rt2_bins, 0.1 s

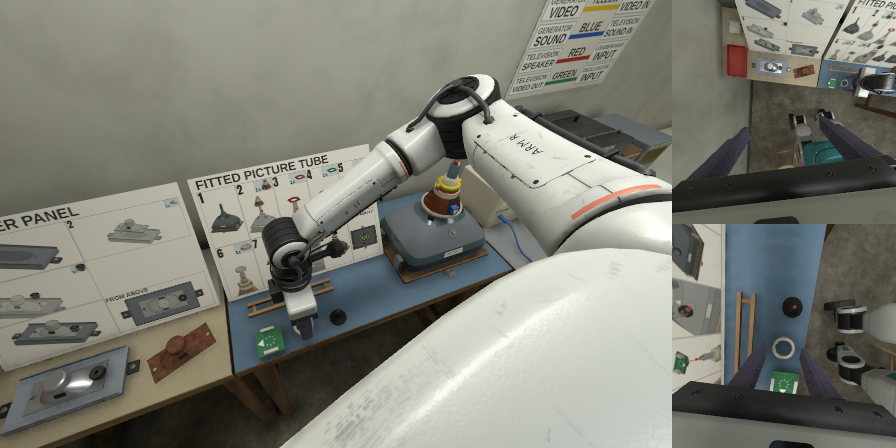R 393 -142 42, 0 -1 -100, -96 28 0, 60. L 364 242 545, 0 0 -100, 0 -100 0, 128. Base. Head -36 46. Camera 136 -47 613, 56 -40 -72, -58 -81 0

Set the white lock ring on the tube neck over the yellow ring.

0 128 128 128 129 128 128 136 128 128 128 128 128 128 0 128 128 128 128 128
